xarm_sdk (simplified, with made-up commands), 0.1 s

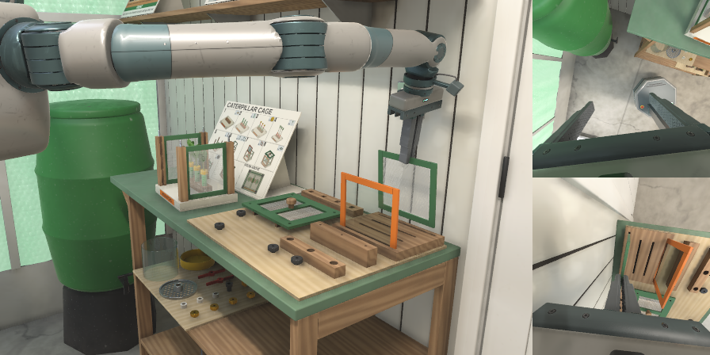R 634 -733 205, 22 13 -97, -89 43 -14, 5. L 397 418 339, 0 0 -100, 0 -100 0, 128. Base. Camera -484 -1012 456, 83 50 -26, 52 -86 0
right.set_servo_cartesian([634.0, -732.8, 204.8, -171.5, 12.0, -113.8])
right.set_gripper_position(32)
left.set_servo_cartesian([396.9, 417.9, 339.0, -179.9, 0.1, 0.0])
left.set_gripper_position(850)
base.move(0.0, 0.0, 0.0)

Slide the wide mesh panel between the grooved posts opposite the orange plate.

right.set_servo_cartesian([631.1, -692.2, 229.5, -169.1, 13.3, -113.7])
right.set_gripper_position(0)
left.set_servo_cartesian([396.8, 417.9, 339.1, -180.0, 0.1, 0.0])
